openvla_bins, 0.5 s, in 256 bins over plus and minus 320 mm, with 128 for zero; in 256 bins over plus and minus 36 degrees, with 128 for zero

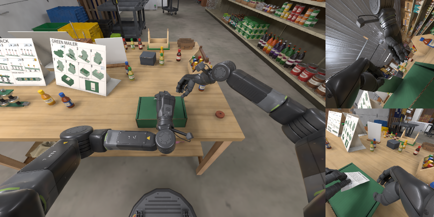R 93 -80 620, -47 71 53, -36 -70 62, 30, tips 15 24 124, 21 69 125, 4 69 125, -12 70 122, -27 72 109. L 7 -45 568, -24 -33 91, -27 92 27, 0, tips 15 -41 124, 21 -51 126, 4 -51 125, -13 -49 121, -28 -50 110. Base. Head 0 46. Camera 1381, 0 -67 -75

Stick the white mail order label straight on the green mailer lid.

128 128 128 128 128 128 81 128 128 128 128 128 128 128 128 128 128 128 128 128 128 128 128 140 131 128 127 129 0 128 128 128 128 128 128 128 128 128 128 128 128 128 128 128 128 128 128 128 128
